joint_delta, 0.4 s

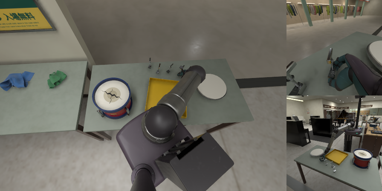R joints 71 105 10 45 -36 -20 64, 416 -579 25, 61 3 -79, 2 -100 -2, 30, tips 15 23 124, 23 68 125, 6 69 125, -10 43 56, -22 42 51. Torso joints 874. Base. Head -33 63. Camera -6 116 1020, 38 -24 -90, -54 -84 0

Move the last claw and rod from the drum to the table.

R498510501488500501501485t501517496i499493498m500491497r500500500l501499501 B500500500
